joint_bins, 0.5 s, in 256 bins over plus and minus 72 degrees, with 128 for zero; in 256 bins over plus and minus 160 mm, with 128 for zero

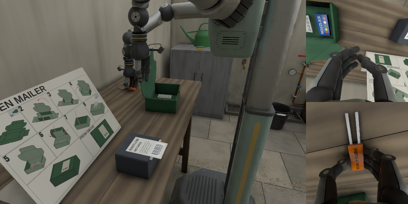R joints 90 13 -121 69 -60 10 -113, 604 -110 18, 0 0 -100, -14 -99 0, 30, tips 0 -24 145, 23 23 146, 0 23 146, -23 24 146. L joints 123 52 -119 138 -74 12 90, 378 233 215, 0 0 -100, -13 99 0, 0, tips 0 9 145, 23 -2 146, 0 -6 147, -23 -3 146. Torso joints 822. Base. Camera 72 928 460, 31 -85 -43, -94 -34 -1

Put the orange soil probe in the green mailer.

135 131 131 135 123 130 130 31 128 128 128 128 128 128 128 127 128 128 127 128 128 128 128 128 128 128 128 1 128 128 128 128 128 128 128 128 128 128 128 128 128 128 128 128
